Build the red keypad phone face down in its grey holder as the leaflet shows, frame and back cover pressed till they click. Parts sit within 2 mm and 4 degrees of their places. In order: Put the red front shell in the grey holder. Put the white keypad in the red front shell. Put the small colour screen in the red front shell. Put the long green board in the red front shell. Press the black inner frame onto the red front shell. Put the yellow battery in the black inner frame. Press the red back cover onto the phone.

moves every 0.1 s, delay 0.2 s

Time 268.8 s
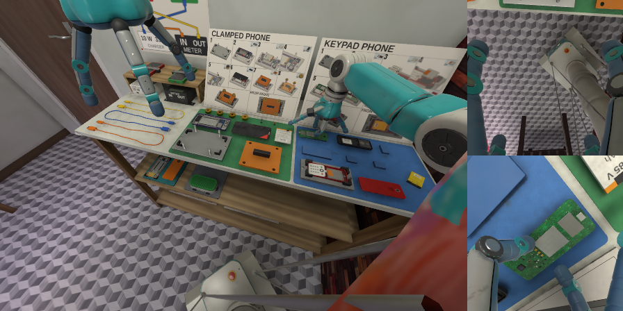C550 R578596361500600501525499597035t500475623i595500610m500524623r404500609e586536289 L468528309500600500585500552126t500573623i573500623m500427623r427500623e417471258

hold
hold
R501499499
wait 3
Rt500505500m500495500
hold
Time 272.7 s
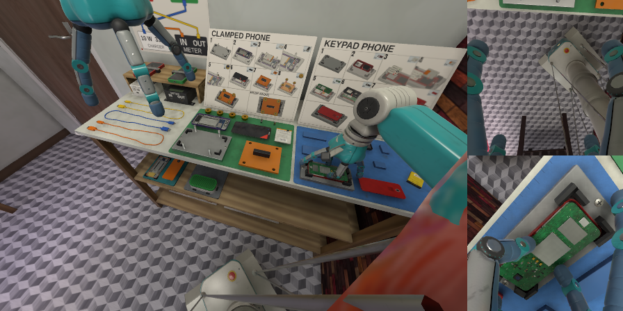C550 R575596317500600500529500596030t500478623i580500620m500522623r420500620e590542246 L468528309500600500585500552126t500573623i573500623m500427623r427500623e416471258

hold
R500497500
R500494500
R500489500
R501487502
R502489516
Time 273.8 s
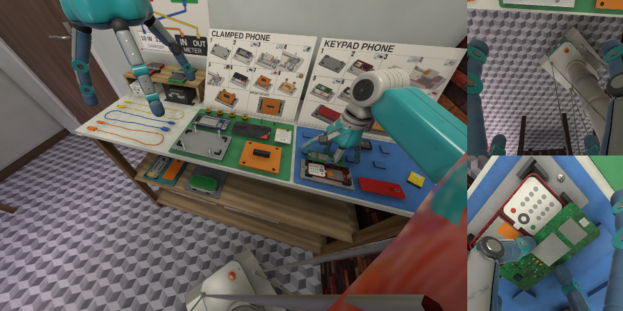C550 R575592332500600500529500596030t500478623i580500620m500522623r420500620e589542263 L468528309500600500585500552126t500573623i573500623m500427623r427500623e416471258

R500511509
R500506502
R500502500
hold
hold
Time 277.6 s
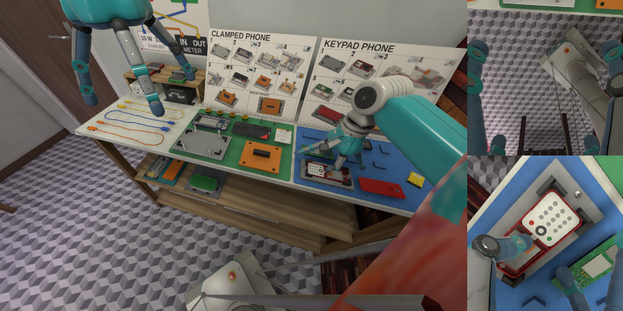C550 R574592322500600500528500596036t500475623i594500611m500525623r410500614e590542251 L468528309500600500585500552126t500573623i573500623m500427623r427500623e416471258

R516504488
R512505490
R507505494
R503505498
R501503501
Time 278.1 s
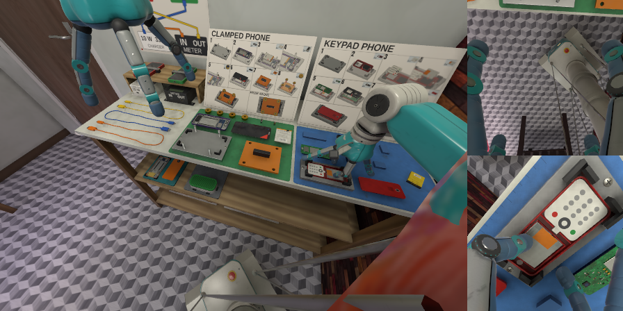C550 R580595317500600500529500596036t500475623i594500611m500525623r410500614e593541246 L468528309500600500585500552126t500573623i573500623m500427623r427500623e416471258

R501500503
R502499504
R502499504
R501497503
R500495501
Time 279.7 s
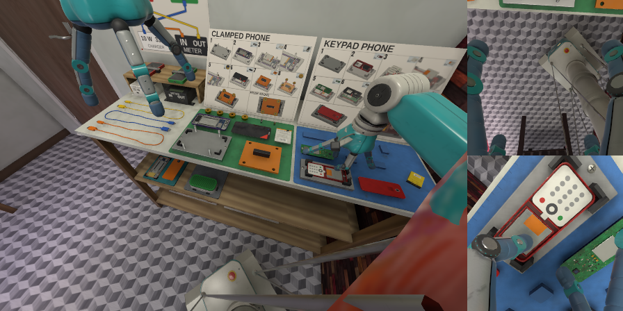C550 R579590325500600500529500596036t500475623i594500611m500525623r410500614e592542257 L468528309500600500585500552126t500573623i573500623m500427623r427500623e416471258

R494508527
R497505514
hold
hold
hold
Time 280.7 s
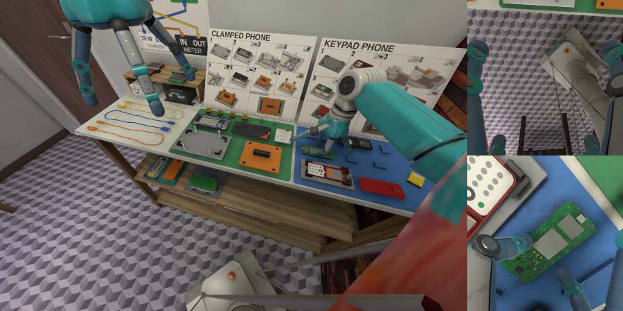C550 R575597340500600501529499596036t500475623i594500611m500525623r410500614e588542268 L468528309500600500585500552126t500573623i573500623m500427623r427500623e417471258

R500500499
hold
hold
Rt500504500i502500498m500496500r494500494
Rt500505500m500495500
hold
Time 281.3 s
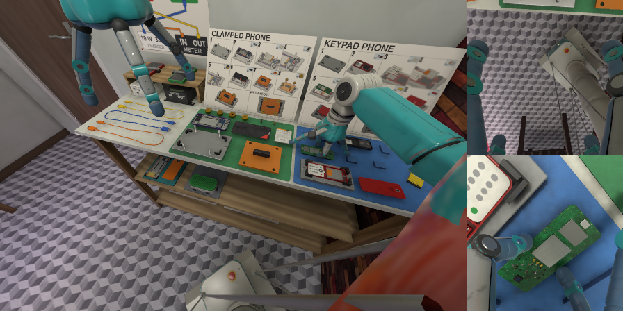C550 R575598340500600501529499596035t500476623i594500611m500525623r410500614e588542268 L468528309500600500585500552126t500573623i573500623m500427623r427500623e417471258

Rt500505500i503500497m500495500
Rt500502499m500496498
Rt500505497i501500500m500491496r499500499
Rt500505497i498500502r501500501
R500498500i496500503r503500502
R500495500i495500504r503500502
R500490500
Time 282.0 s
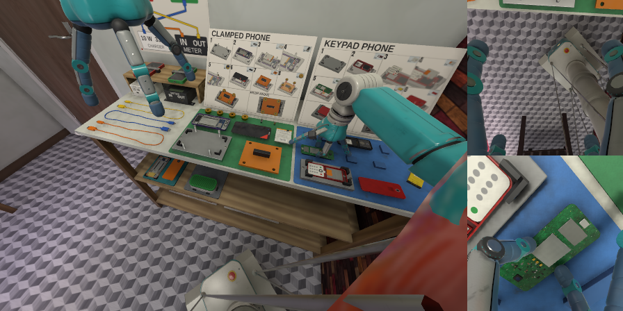C550 R575598340500600501529499596030t500479623i592500612m500523623r410500614e588542268 L468528309500600500585500552126t500573623i573500623m500427623r427500623e417471258

R501486497i496500503r505500503
R500483485
R499482472i499500501r505500503
R499488461499500500500r505500503
R499496458
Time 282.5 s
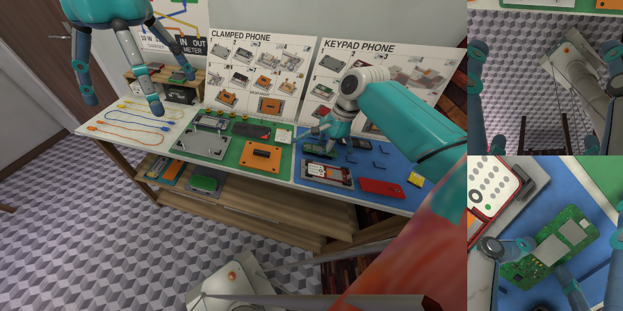C550 R575592335500600501529499596030t500479623i587500616m500523623r415500617e590542262 L468528309500600500585500552126t500573623i573500623m500427623r427500623e417471258

R499502465
R499505475
R499504487
hold
hold
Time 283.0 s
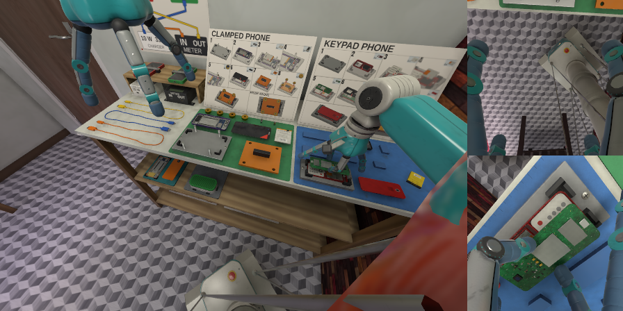C550 R574592318500600500529500596030t500479623i587500616m500523623r419500620e590542247 L468528309500600500585500552126t500573623i573500623m500427623r427500623e417471258

R501499499
R501500499
R500504499
R500508498501500500500
R500508499
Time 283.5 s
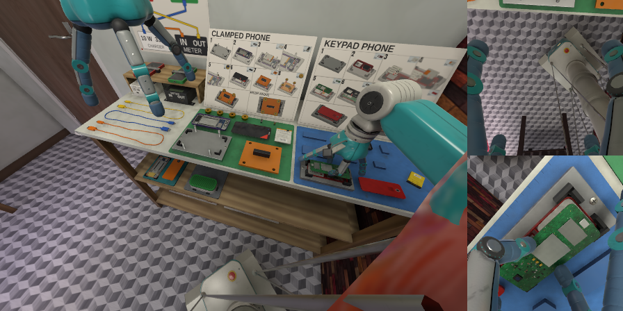C550 R574593317500600500529500596030t500479623i587500616m500523623r419500620e590542247 L468528309500600500585500552126t500573623i573500623m500427623r427500623e417471258

R500505499
hold
hold
R500499500
hold
Rt500505498r501500500
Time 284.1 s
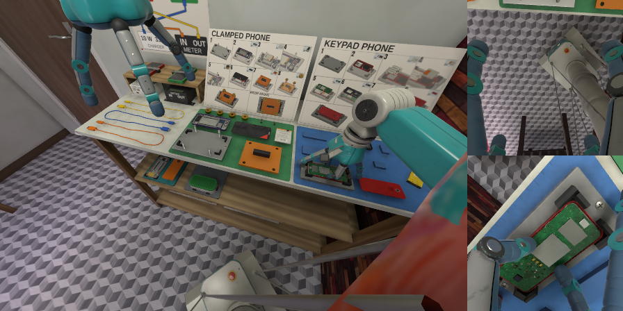C550 R574596317500600501529499596030t500479623i587500616m500522623r420500620e590542246 L468528309500600500585500552126t500573623i573500623m500427623r427500623e416471258

Rt500501499i502500498m500495498r497500498
Rt500495500i506500495m500503499r489500493
Rt500490500m500509500r486500491
Rt500490501i507500495m500510501r488500491
Rt500490501r493500494
Rt500497500i505500496r497500497
Rr498500498
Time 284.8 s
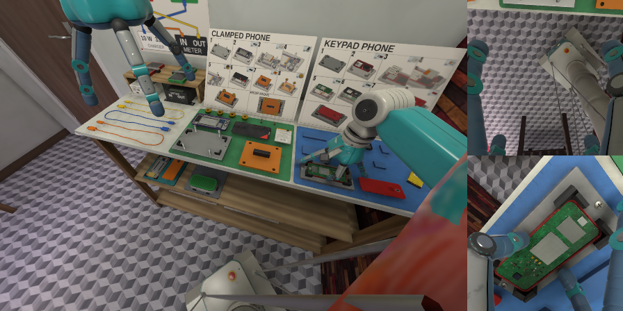C550 R574596317500600501529499596048t500468623i590500614m500530623r407500611e590542246 L468528309500600500585500552126t500573623i573500623m500427623r427500623e416471258

R500498499i503500497r498500498
R500497499i503500497
R500495499i503500497r498500498
R501492500i502500498r496500496
R502490501
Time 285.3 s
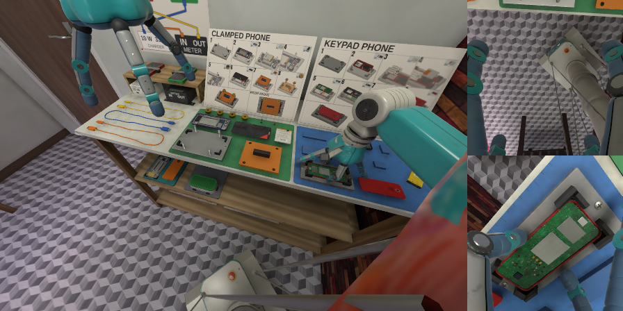C550 R574595317500600501529499596050t500468623i592500612m500531623r408500612e590542246 L468528309500600500585500552126t500573623i573500623m500427623r427500623e417471258

R502492501i502500498
Ri502500498
hold
Ri503500497
R501499501
R508495507i504500496
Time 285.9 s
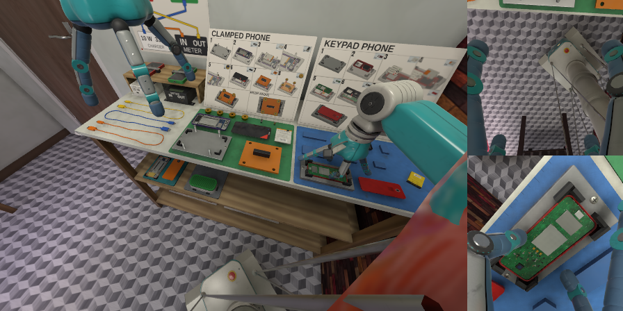C550 R575592318500600501529499596050t500468623i590500614m500531623r408500612e591542247 L468528309500600500585500552126t500573623i573500623m500427623r427500623e417471258

R517492513
R525493520
R532495527
R534496529
R535497530
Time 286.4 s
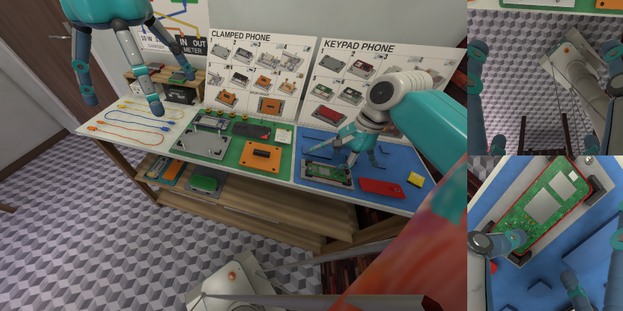C550 R585590327500600501529499596050t500468623i590500614m500531623r408500612e596541255 L468528309500600500585500552126t500573623i573500623m500427623r427500623e416471258

R536499530
R535500530500500500500
R534502529
R533503527
R528504522
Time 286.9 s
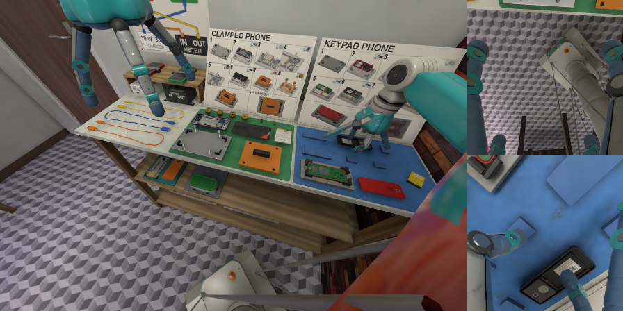C550 R604590343500600500529500596050t500468623i590500614m500531623r408500612e603536271 L468528309500600500585500552126t500573623i573500623m500427623r427500623e416471258

R520505516
R511503509
hold
hold
hold
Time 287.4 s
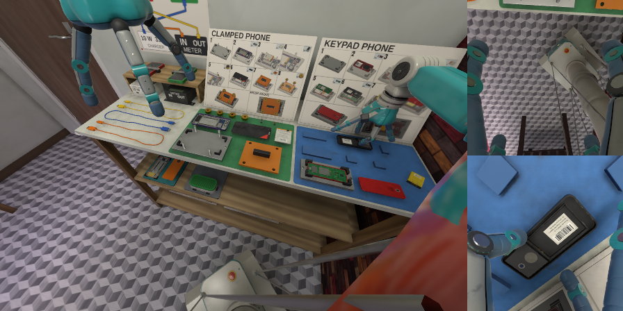C550 R613592351500600500529500596050t500468623i590500614m500531623r408500612e605533279 L468528309500600500585500552126t500573623i573500623m500427623r427500623e416471258

hold
hold
R499506499
R498512499499499500500
R498511499
R500506500
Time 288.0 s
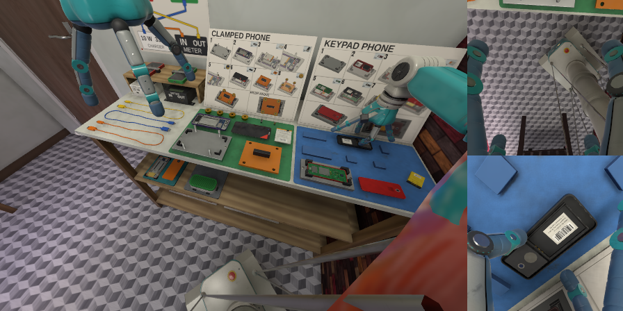C550 R613595351500600500529500596050t500468623i590500614m500531623r408500612e605533279 L468528309500600500585500552126t500573623i573500623m500427623r427500623e416471258

R500503499
hold
hold
hold
Rt500508500i507500494m500491500
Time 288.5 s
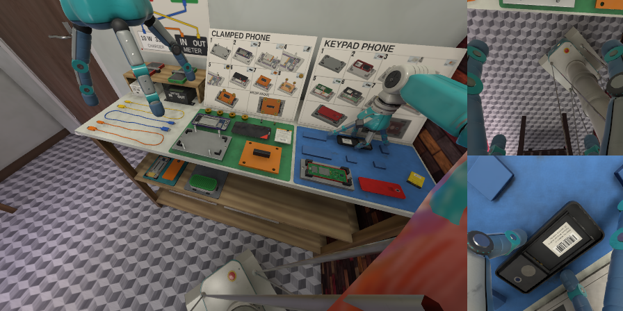C550 R612597351500600500528500596050t500468623i590500614m500531623r408500612e604533280 L468528309500600500585500552126t500573623i573500623m500427623r427500623e417471258

Rt500511500m500488500
Rt500511500
Rt500501499i503500498m500495498r497500497
R500500499t500500498i499500501m500493495r499500499
Ri496500504m500494496r502500501
R500499499t500507498i495500504m500490497r503500502
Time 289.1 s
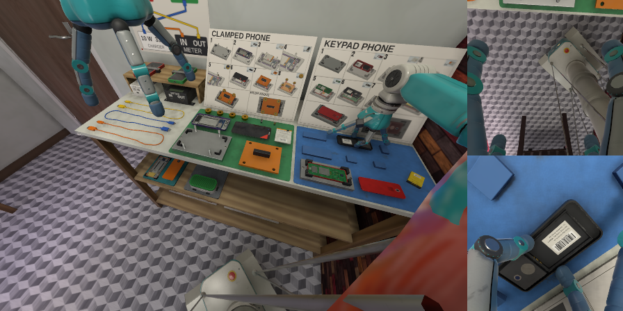C550 R612597351500600500528500596034t500475623i595500610m500523623r408500612e604533280 L468528309500600500585500552126t500573623i573500623m500427623r427500623e417471258

R500496499i494500504r502500502
R500493499i495500504
R501488500i494500504r499500499
R493485493i494500504
R479485481i497500502r501500501
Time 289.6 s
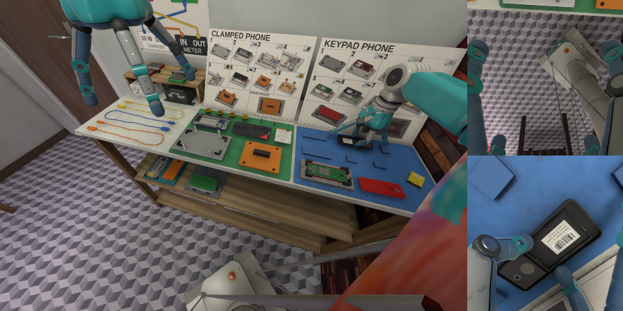C550 R612595351500600500528500596034t500476623i587500616m500523623r413500616e605533279 L468528309500600500585500552126t500573623i573500623m500427623r427500623e417471258

R468488471i498500501r503500502
R463491467
R462494466r501500501
R461496465500500500500i498500501r501500500
R461497465
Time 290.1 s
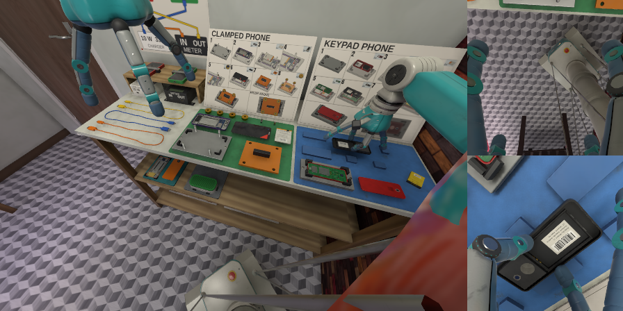C550 R596589336500600500528500596034t500476623i583500618m500523623r415500617e601538264 L468528309500600500585500552126t500573623i573500623m500427623r427500623e417471258

R461499465
R465501469i498500501r503500502
R472503475i498500501r504500502
R482503484
R492502493
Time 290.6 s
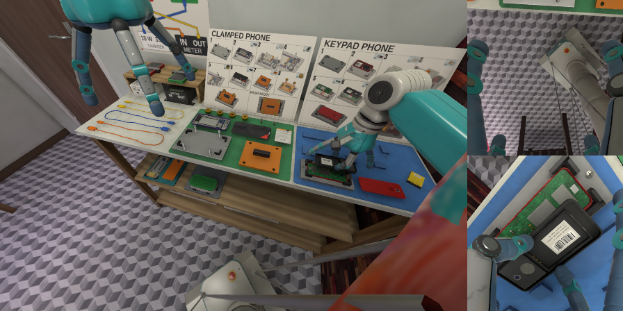C550 R576590319501600500528500596034t500476623i581500620m500523623r418500619e593541249 L468528309500600500585500552126t500573623i573500623m500427623r427500623e417471258

R499500498
hold
hold
R500503500500501500500
R500508501
R500508501
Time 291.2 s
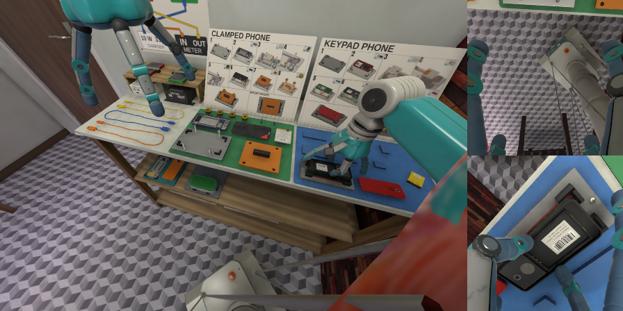C550 R574591317501600500528500596034t500476623i580500620m500523623r420500620e591542247 L468528309500600500585500552126t500573623i573500623m500427623r427500623e417471258

R501505500
R500502499
hold
hold
hold
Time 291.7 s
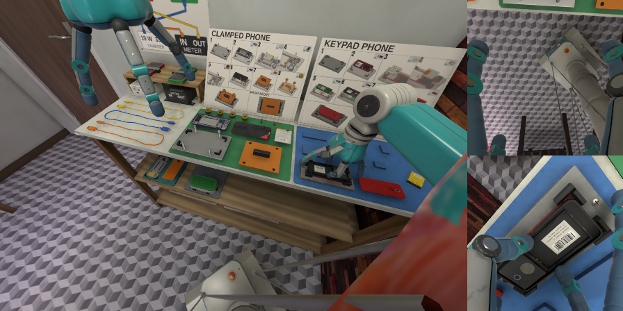C550 R574594318501600500529500596034t500476623i580500620m500523623r420500620e591542247 L468528309500600500585500552126t500573623i573500623m500427623r427500623e416471258

Rt500506498i501500499m500491497r499500500
Rt500502499i507500496m500496498r492500496
Rt500498500i511500493m500502499r489500493
Rt500497500i511500493m500504500r486500490
Ri511500492m500505500
Rm500503500r492500493
R501498500m500501500r497500497
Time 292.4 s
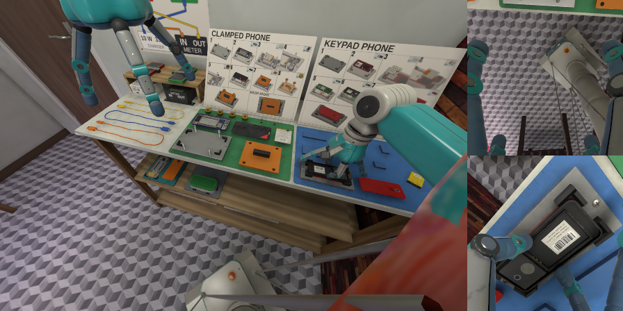C550 R574594317501600500529500596039t500473623i592500612m500526623r408500612e591542247 L468528309500600500585500552126t500573623i573500623m500427623r427500623e416471258

R501497500r498500498
R501496500r497500497
R501495500r497500497
R500496500r497500497
R500497500r497500497
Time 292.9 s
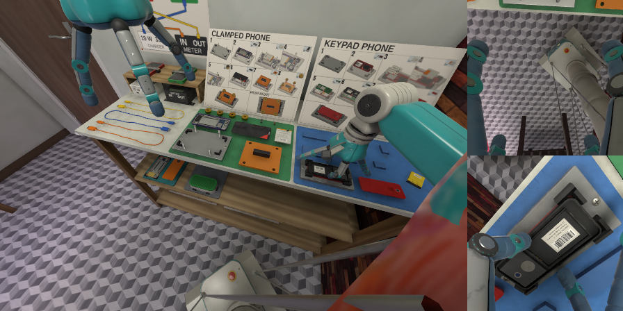C550 R575593318501600500529500596041t500473623i596500609m500527623r406500611e591542247 L468528309500600500585500552126t500573623i573500623m500427623r427500623e417471258

hold
hold
hold
R500500499501499501500t500504500m500496500r497500498
hold
R500500499500500500500t500504500m500496500
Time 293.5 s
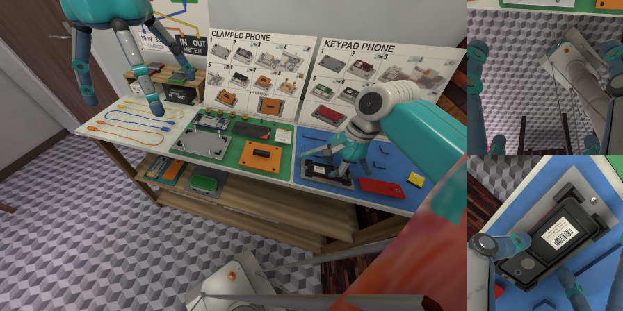C550 R575593318500600500528500596039t500474623i596500609m500527623r406500611e591542247 L468528309500600500585500552126t500573623i573500623m500427623r427500623e417471258

R500500500t500504500m500496500
R500500500t500503499m500495498
Rt500515493i498500501m500478489r503500503
Rt500504499i500500499m500493498r501500500
Rt500513494i498500502m500482491r503500503
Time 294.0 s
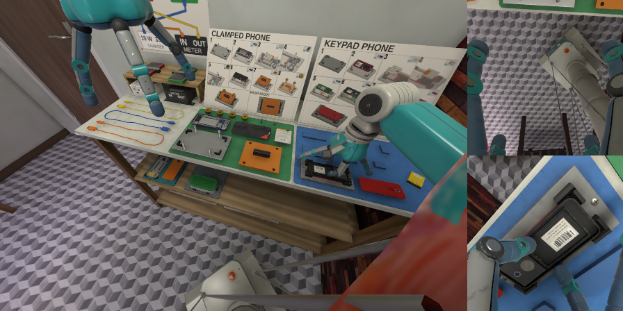C550 R575593318500600500528500596020t500482621i595500609m500516620r404500609e591542247 L468528309500600500585500552126t500573623i573500623m500427623r427500623e417471258

R500500499t500497502i501500499m500504503r499500499
R500503499t500493504i501500499m500511506r497500497
R500507499m500514507r497500497
R500509500r497500497
R500510500i502500498r498500498
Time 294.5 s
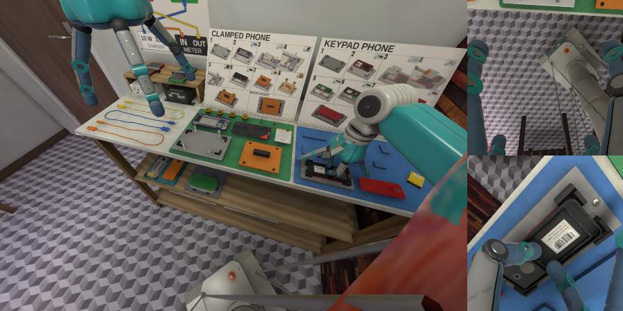C550 R574595318500600500528500596018t500483622i593500611m500515621r406500611e591542247 L468528309500600500585500552126t500573623i573500623m500427623r427500623e417471258

R500510499t500496502i502500498m500508504
R500509499i502500498m500509504
R500504499t500494502i502500498m500510505r498500498
R500499498t500494503i502500498m500511506
R500494498t500493503m500513506
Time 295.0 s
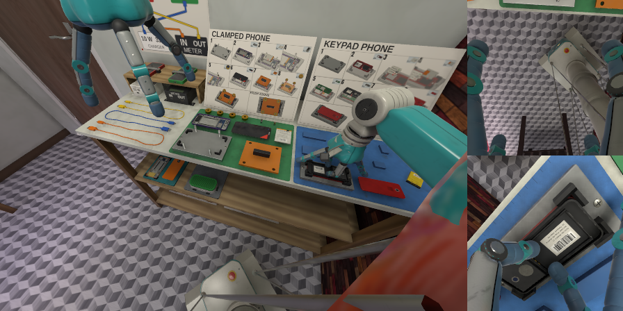C550 R575596318500600501528499596017t500484622i591500613m500514620r407500611e591542247 L468528309500600500585500552126t500573623i573500623m500427623r427500623e417471258

R500490499t500493503m500513506r498500498
Rm500511504
R501496500t500501499m500500499r498500498
Rt500503499m500495498r498500498
Rt500503499m500494497r498500498
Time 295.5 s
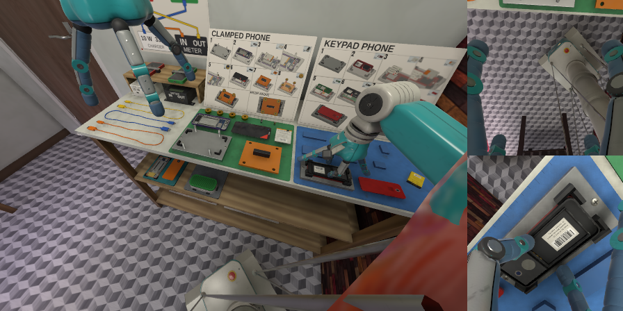C550 R575593318500600500528500596036t500477624i590500614m500526626r409500613e591542247 L468528309500600500585500552126t500573623i573500623m500427623r427500623e416471258

Rt500498499m500500498
R500494499t500496500m500502499
R502490499500502500500t500496500r496500497
R513492499500512500500m500502500
R526496498500524501500
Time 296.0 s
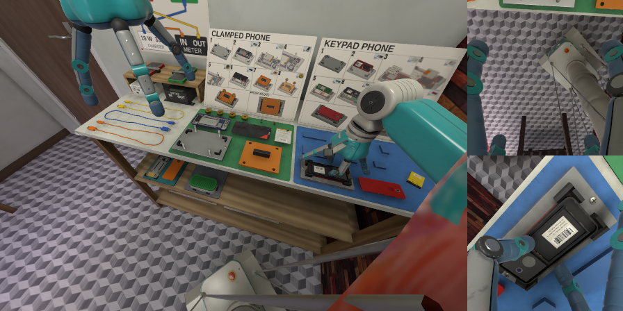C550 R575591317500600500529500596034t500476623i590500614m500524623r410500614e591541247 L468528309500600500585500552126t500573623i573500623m500427623r427500623e416471258

R538498496500534501500r497500497
R546500495501540501500r497500497
R550501495501543501500r497500497
R551501495501545500500
R551501495501545500500
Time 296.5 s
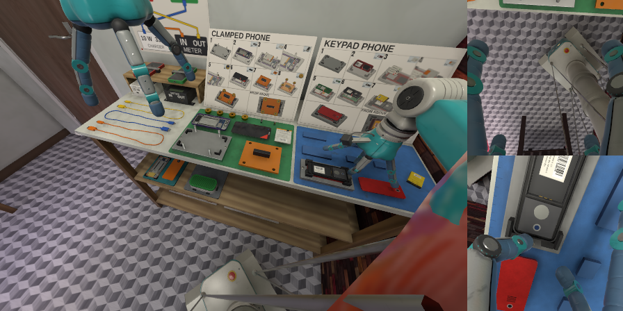C550 R596590316499600502581500559036t500475623i590500614m500525623r407500612e588542243 L468528309500600500585500552126t500573623i573500623m500427623r427500623e416471258

R551501495501545500500
R551502495501545500500
R550502496501545500500
R549503496500543499500
R546504495500541499500
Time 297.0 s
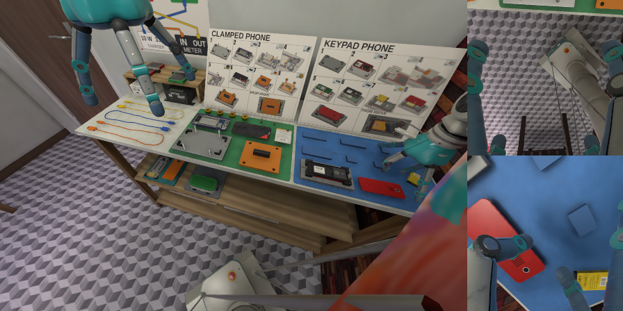C550 R624592314500600504597501476036t500475623i590500614m500525623r407500611e587543249 L468528309500600500585500552126t500573623i573500623m500427623r427500623e416471258

R538505496501535499500
R529505497501527499500
R516503498500515499500
hold
hold
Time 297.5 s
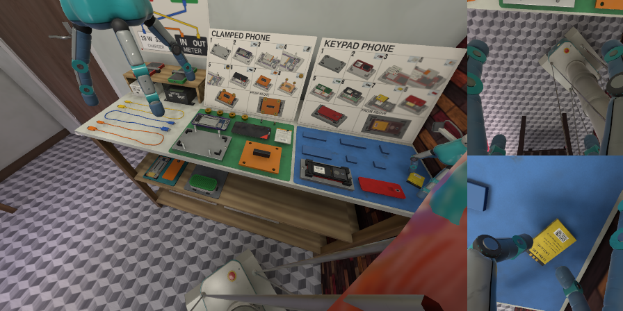C550 R642595312503600504568501427036t500475623i590500614m500525623r407500611e590542257 L468528309500600500585500552126t500573623i573500623m500427623r427500623e416471258

hold
R499503499498500501500
R497507499496501503500
R497509500
R499509500499500501500
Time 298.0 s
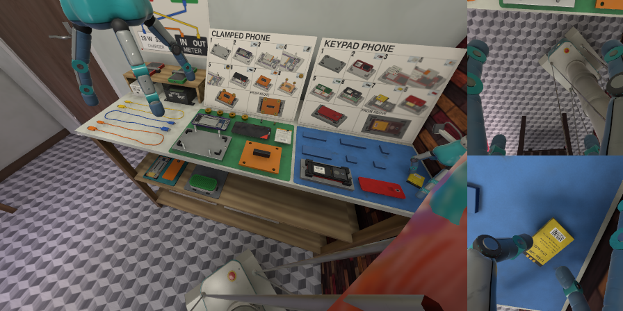C550 R641596312502600501568500426036t500475623i590500614m500525623r407500611e590542258 L468528309500600500585500552126t500573623i573500623m500427623r427500623e416471258

R500506500
R500501500
hold
hold
Rt500505500i506500495m500496500
Rt500513500m500488500
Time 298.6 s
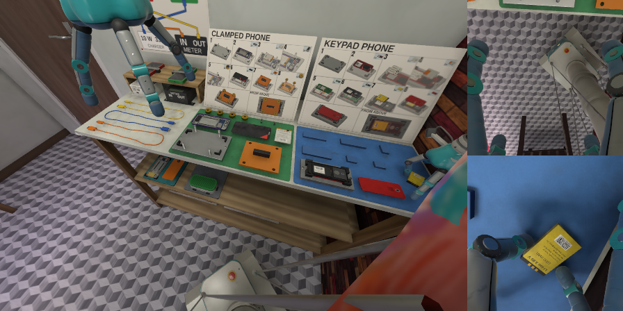C550 R641599312501600500568500426036t500475623i590500614m500525623r407500611e590542259 L468528309500600500585500552126t500573623i573500623m500427623r427500623e417471258

Rt500509500m500492500
Rt500503498i502500498m500494497r498500498
Rt500506497i498500502m500488495r501500501
R500498500i495500504r503500502
R500495500i495500504r504500503
